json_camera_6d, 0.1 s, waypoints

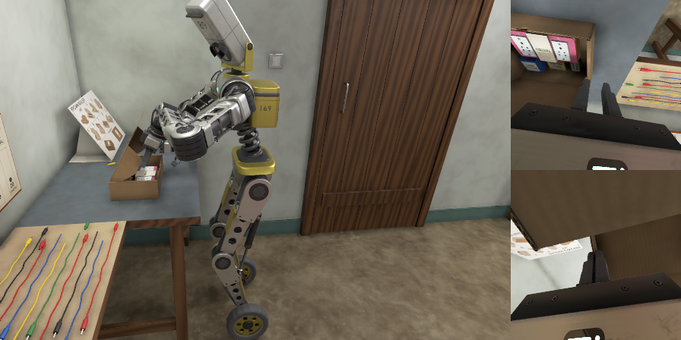R -488 -118 1440, -99 -5 -13, 10 38 -92, 2. L -403 -28 1193, -49 80 35, 5 42 -91, 22. Base. Camera 657, 5 -91 -41
{"right": {"position": [-0.488, -0.118, 1.440], "rotation": [-0.091, 0.925, 0.369, 0.104, 0.378, -0.920], "gripper": 0.002}, "left": {"position": [-0.403, -0.028, 1.193], "rotation": [0.869, 0.429, 0.248, 0.050, 0.422, -0.905], "gripper": 0.022}, "base": [0.000, 0.000, 0.000]}

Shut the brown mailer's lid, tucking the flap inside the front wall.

{"right": {"position": [-0.487, -0.117, 1.440], "rotation": [-0.085, 0.925, 0.371, 0.103, 0.378, -0.920], "gripper": 0.000}, "left": {"position": [-0.409, -0.042, 1.140], "rotation": [0.885, 0.464, -0.035, -0.239, 0.389, -0.890], "gripper": 0.022}, "base": [0.000, 0.000, 0.000]}
